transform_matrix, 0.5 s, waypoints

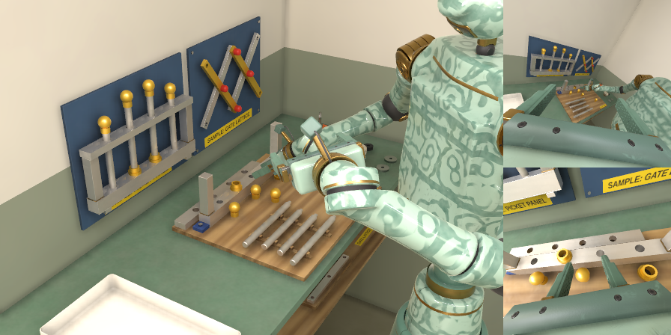R 371 -525 105, 60 -51 -62, -65 -76 0, 52. L 483 203 564, -4 -98 -19, -98 0 20, 110. Base. Camera 806 1083 1057, -21 -84 -49, -97 25 0
right matrix: 0.472 -0.648 0.599 0.371 -0.403 -0.762 -0.507 -0.525 0.784 -0.002 -0.620 0.105; gripper: 0.052
left matrix: 0.195 -0.980 -0.039 0.483 -0.192 0.001 -0.981 0.203 0.962 0.199 -0.188 0.564; gripper: 0.110
base: 0.000 0.000 0.000

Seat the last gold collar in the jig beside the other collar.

right matrix: 0.337 -0.837 0.432 0.266 -0.521 -0.548 -0.654 -0.592 0.784 -0.005 -0.620 0.090
left matrix: 0.195 -0.980 -0.038 0.483 -0.192 0.000 -0.981 0.203 0.962 0.199 -0.189 0.565
base: 0.000 0.000 0.001
